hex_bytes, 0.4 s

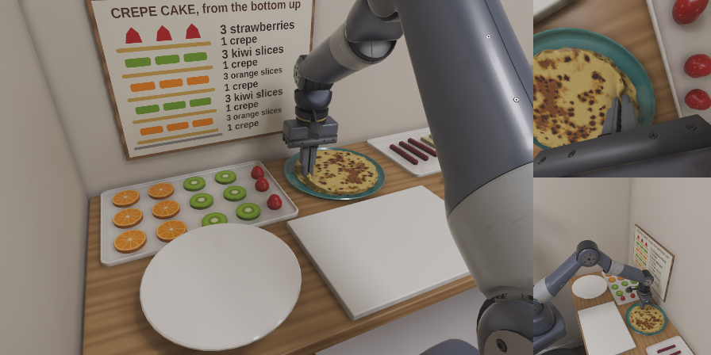R 91 413 687, -1 100 0, -97 -1 -26, 3. Base. Camera 437, 0 53 85, 100 1 0

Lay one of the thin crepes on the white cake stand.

7F47807046F580D800F4C800800800
